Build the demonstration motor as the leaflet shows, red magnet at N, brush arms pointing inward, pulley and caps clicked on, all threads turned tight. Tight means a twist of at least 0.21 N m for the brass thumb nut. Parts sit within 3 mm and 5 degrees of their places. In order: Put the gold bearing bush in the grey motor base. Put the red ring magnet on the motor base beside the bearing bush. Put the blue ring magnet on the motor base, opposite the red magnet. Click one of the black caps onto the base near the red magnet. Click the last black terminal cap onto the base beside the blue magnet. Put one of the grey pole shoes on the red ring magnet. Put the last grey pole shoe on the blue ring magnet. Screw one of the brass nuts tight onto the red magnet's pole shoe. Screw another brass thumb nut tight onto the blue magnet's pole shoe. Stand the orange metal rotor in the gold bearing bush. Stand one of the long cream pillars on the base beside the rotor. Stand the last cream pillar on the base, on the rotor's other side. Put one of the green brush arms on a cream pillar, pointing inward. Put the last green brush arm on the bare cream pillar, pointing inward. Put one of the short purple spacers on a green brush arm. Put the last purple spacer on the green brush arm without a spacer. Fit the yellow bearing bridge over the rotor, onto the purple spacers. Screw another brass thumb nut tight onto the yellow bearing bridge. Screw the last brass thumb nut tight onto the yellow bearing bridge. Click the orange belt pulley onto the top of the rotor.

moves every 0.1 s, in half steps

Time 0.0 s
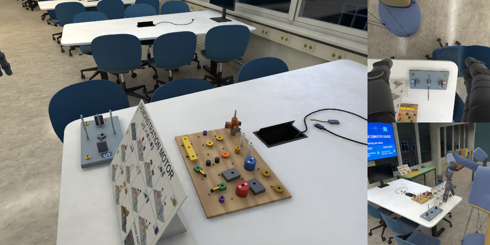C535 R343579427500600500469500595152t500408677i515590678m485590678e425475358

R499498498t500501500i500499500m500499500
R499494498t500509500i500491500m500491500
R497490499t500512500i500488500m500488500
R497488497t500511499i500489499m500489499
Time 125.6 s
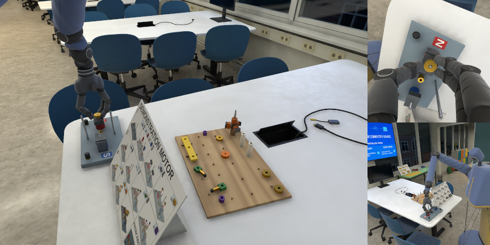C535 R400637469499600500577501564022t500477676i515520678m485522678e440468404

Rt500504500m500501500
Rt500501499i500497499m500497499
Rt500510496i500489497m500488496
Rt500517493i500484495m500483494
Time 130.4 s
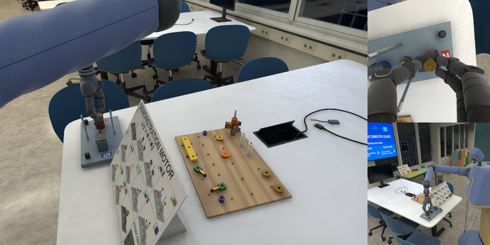C535 R400637469500600500486500599031t500473676i515526678m485526678e476516401

R501496502500408500500
R502498499500408500500e491472500
R501496502500406500500
R498496501500406500500
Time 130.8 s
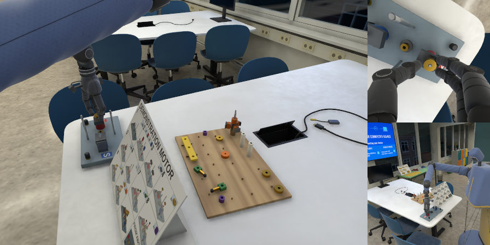C535 R401636469500600500433500574031t500472677i515526678m485526678e473507401

R496498502500408500500
R498498501502410499500
R498496501502410499500
R498498501499408498500
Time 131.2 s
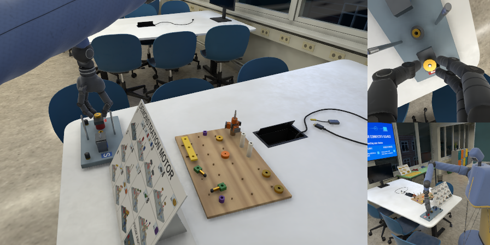C535 R401636470499600500400499509031t500473677i515526678m485526678e471503401

R496498502499406498500
R496496502500406500500
R496496502502408499500e480472505
R496498502502408499500
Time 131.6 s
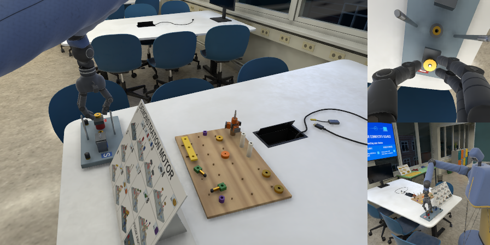C535 R401636470500600500417500444031t500473677i515526678m485526678e467497402

R496498500500406500500e476468505
R496498500500404500500
R496496500502406499500
R496498500499406498500e474470505
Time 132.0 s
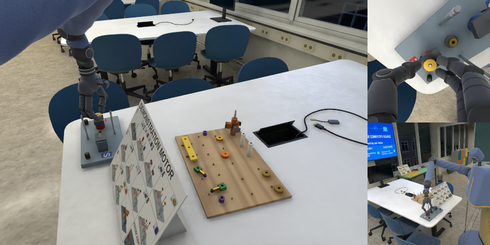C535 R400636470499600500472500404031t500473677i515526678m485526678e462490402

R496498500499408498500
R494496501500408500500e469468505
R497496497500406500500
R497496499502406499500
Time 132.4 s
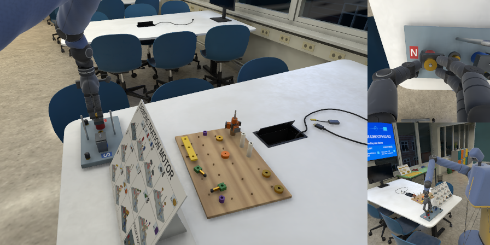C535 R400636470500600499538500408031t500473677i515526678m485526678e455482403

R497498497502406499500e469474505
R497498497500406500500
R497498497500408500500e465470505
R497498497500406500500
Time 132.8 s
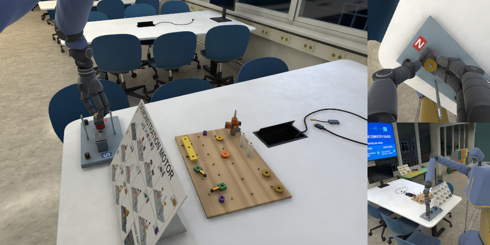C535 R399636470500600500588500452031t500473677i515526678m485526678e449475404

R496496495500406500500
R498496496500406500500
R498498496500406500500e458474504
R499498498500406500500t500502500i500499500m500498500
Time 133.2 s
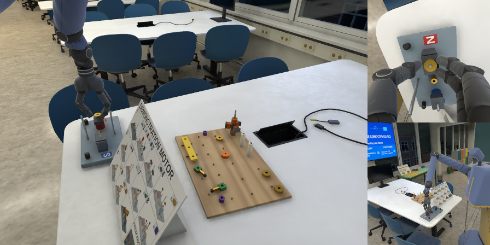C535 R399636469499600500598501518031t500473677i515526678m485526678e440469404

R499498498501416497500t500506500i500495500m500494500e478490504
R499498498502432499500e516514501
R499502498500454500500t500506500i500495500m500494500e529524502
Rt500504500i500495500m500499500
